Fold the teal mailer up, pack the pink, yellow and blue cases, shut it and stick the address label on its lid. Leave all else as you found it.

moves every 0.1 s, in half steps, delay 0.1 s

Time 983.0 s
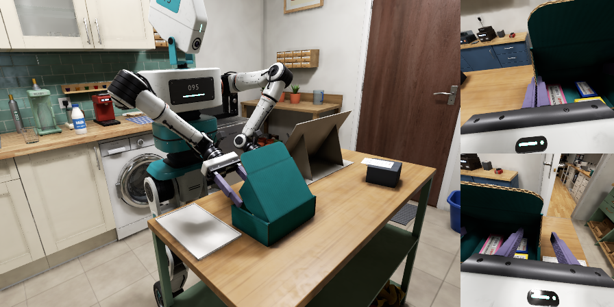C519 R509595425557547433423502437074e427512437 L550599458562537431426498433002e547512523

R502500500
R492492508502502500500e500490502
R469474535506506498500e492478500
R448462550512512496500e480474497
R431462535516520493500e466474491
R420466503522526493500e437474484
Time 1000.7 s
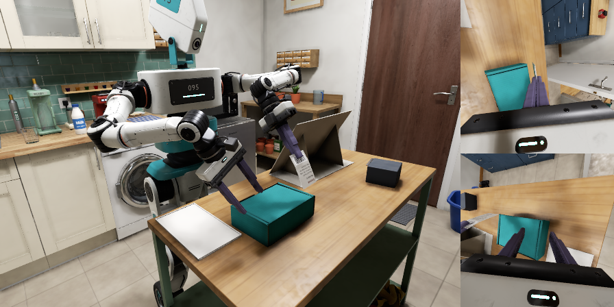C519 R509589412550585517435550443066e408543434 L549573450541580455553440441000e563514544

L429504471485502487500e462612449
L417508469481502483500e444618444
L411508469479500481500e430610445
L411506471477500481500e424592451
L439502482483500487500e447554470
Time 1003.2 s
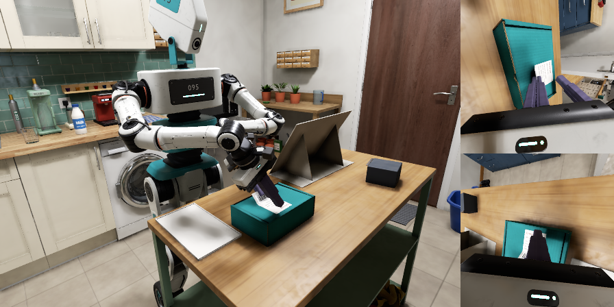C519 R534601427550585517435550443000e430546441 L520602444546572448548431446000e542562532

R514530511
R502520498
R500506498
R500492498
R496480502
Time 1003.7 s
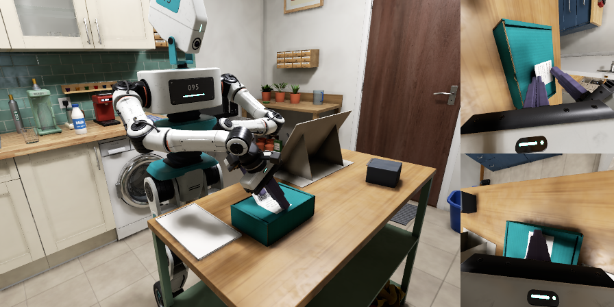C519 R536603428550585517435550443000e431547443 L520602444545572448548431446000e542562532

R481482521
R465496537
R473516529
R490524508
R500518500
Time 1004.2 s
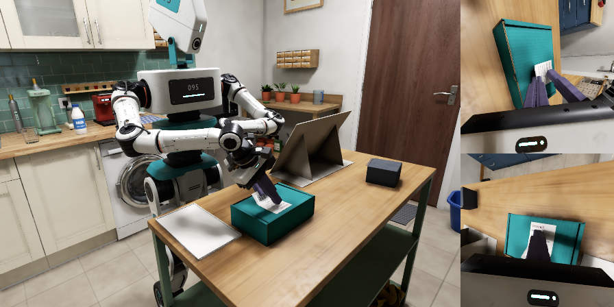C519 R531604434551585516435550443000e424550440 L520602444545572448548431446000e542562532

R502508500
hold
hold
hold
L500500500500500500512
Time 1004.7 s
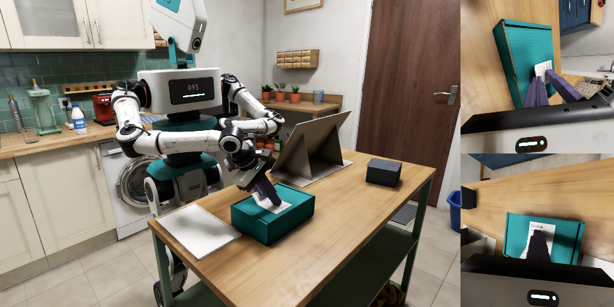C519 R531604434551585517435550443000e424550440 L520602444546572448548431446000e542562532

hold
hold
hold
L498500502
L488498512502500502500e492510500
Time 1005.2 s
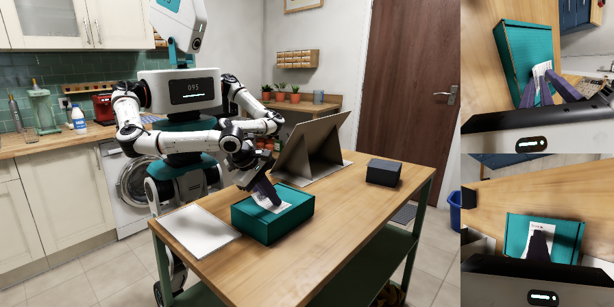C519 R531604434551585517435550443000e424550440 L520602444546572448548431446012e542562532

L479496523504500502500e488516502
L475492527504498504500e488514500
L477494525504498504500e492510500
L487498517e496506500
Le498502500
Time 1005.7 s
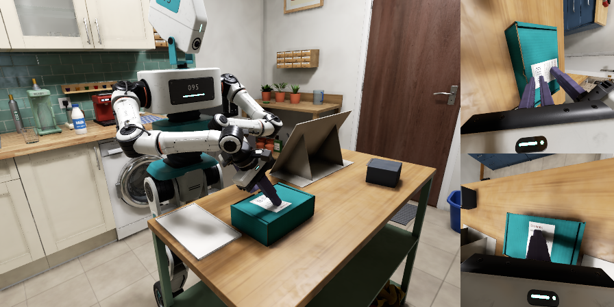C519 R531604434551585517435550443000e424550440 L514600450544575450550434444012e539565532

hold
hold
R500490496
R496472490 L504498496502500502500
R469450463 L515488483508500508500
R436440436 L525484469515500513500
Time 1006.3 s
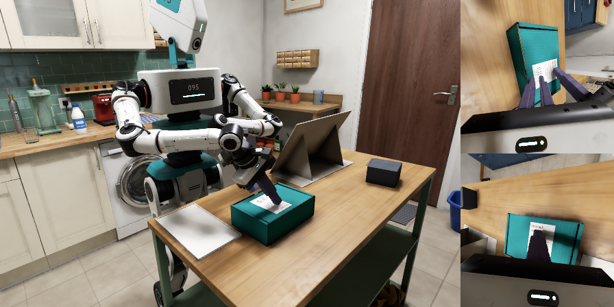C519 R531601433551585517435550443000e424548440 L515600450544576451550435444012e539565532

R417442425 L527502467512500512500
R409452429 L521524475
R411462435 L514534487
R420470445 L506532496
R451484466 L500520498
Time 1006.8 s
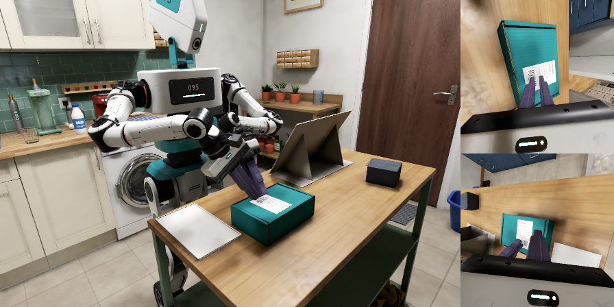C519 R509588415551584517435550443000e407542433 L521603443538582458555443439012e539563530

L500508500
L500496500
L504484496
L519482479
L531494465
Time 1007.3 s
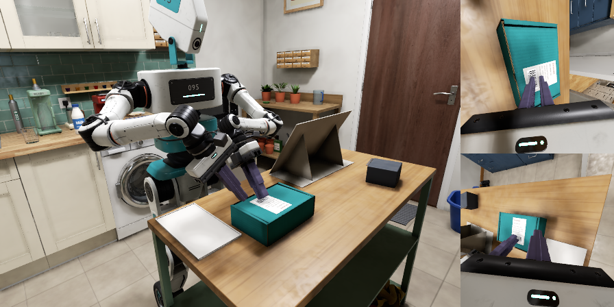C519 R503586411551585517435550443000e403541433 L521603442538582457555443439012e539563530

L525512471
L510522488
L502518500
L500508500
L500496500
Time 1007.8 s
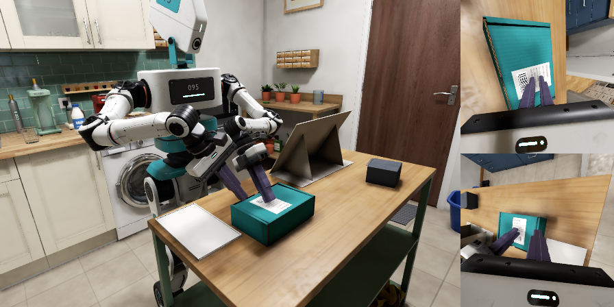C519 R503585411551585517435550443000e403541433 L526604437538582457555442439011e539562529

L500478506
L505444530
L512424552
L510448540
L505482516
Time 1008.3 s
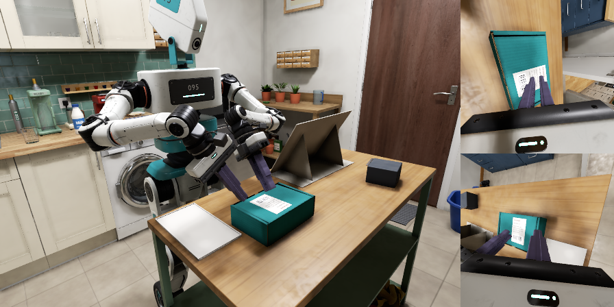C519 R503585411551585517435550443000e403541433 L527592444538582457554442439012e544559531

hold
hold
R476488505500500500540 L497480526504508502540
R454478508500500500540 L494462554510516506540
R444472508500500500540 L495454566512520508540
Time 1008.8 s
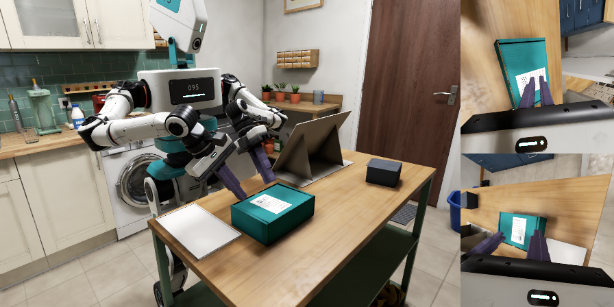C519 R502585411551585517435550443000e401541432 L527590447537583457553444437012e545558532

R446474510500500500540 L495456566512520510540e535480531
R448474508500500500540 L495456566512518510540e537470529
R450476508502500502524 L494458562512518508528e541458528
R468484507 L496474540508512504500e527470519
R490494502500498500500 L499492516
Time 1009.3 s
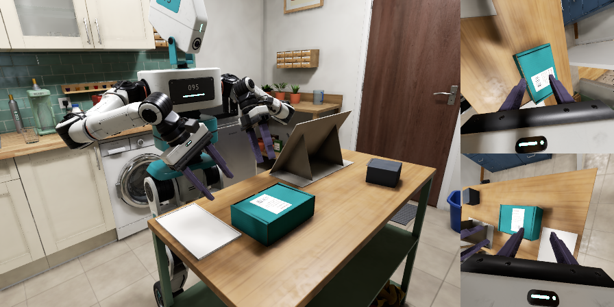C519 R487578413550585516435550443070e387539433 L526578464523589461544454423070e555551541

L500500502
hold
hold
hold
hold
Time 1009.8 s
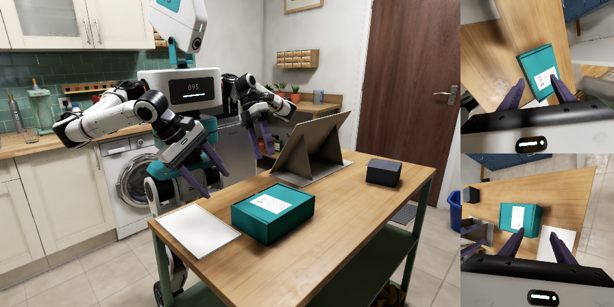C519 R486577414550585517435550442070e386539433 L525577466522590462543456421070e556550541

hold
hold
hold
hold
hold
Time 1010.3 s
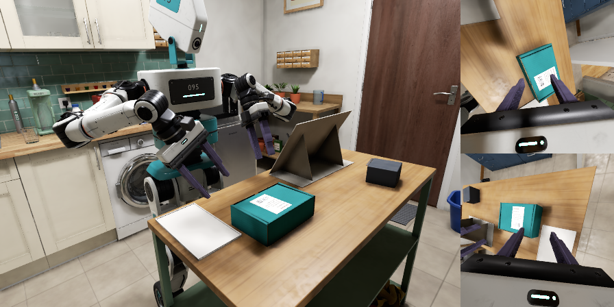C519 R486577414550585517435550442070e386539433 L525577466522590462543456421070e556550541

done
